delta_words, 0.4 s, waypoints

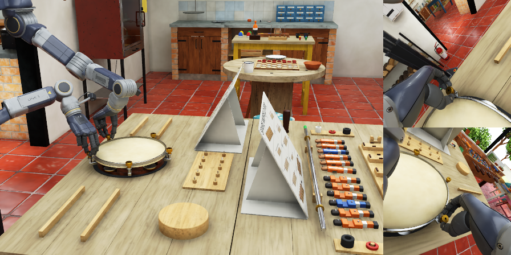R -373 582 1420, 1 100 1, 71 0 -70, 18, tips 14 29 125, 24 62 125, 6 62 125, -10 43 56, -22 42 51. L -338 583 1593, 0 100 0, 84 0 -54, 18, tips 16 -30 124, 23 -63 125, 6 -63 125, -10 -43 56, -22 -41 51. Base. Camera 654, 0 33 94, 100 1 0

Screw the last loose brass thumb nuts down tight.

R down 2 ccw 35 tipleft 1 open 7t500497500i500504500m500504500r500500500l501499500 L left 1 ccw 35 open 4t500501500i500498500m500498500r500500500l500500500 B500500500
